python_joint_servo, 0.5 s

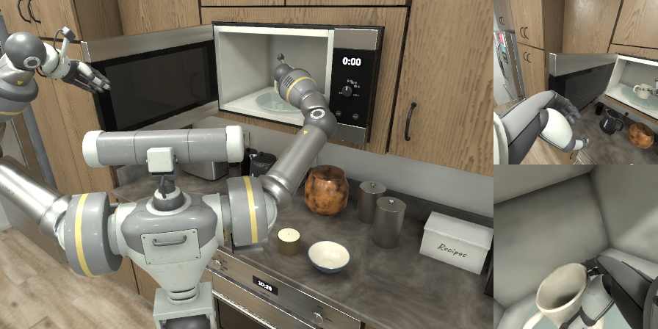R joints -51 133 63 63 59 -60 131, 712 -468 583, 88 8 -46, 7 -100 -4, 81, tips 12 -24 96, 17 97 101, 3 99 100, -11 97 98, -23 96 80. L joints 134 53 -48 110 -70 103 -73, 278 145 722, 20 -71 -67, -96 -26 -1, 25, tips 13 -20 105, 18 -58 106, 3 -58 105, -10 -58 102, -23 -63 92. Torso joints 370. Camera -664 -98 930, 89 -11 -45, -14 -99 -4
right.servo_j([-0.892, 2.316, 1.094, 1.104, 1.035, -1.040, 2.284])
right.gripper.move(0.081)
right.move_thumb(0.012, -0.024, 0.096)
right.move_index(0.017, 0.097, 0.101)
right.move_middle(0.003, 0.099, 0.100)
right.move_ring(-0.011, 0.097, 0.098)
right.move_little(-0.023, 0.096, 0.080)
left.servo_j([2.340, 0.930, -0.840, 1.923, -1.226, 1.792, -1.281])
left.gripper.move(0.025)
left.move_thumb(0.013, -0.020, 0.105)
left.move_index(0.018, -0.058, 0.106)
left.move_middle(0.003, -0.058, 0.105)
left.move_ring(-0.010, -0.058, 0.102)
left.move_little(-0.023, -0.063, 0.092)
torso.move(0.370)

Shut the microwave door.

right.servo_j([-0.688, 2.110, 1.066, 1.495, 0.986, -1.232, 2.333])
right.move_thumb(0.012, -0.023, 0.096)
right.move_index(0.018, 0.104, 0.096)
right.move_middle(0.003, 0.101, 0.097)
right.move_ring(-0.011, 0.102, 0.095)
right.move_little(-0.024, 0.099, 0.077)
left.servo_j([2.093, 1.242, -0.783, 1.929, -1.172, 1.594, -1.577])
left.gripper.move(0.012)
left.move_thumb(0.013, -0.024, 0.105)
left.move_index(0.018, -0.053, 0.106)
left.move_middle(0.003, -0.053, 0.105)
left.move_ring(-0.010, -0.054, 0.102)
left.move_little(-0.023, -0.056, 0.092)
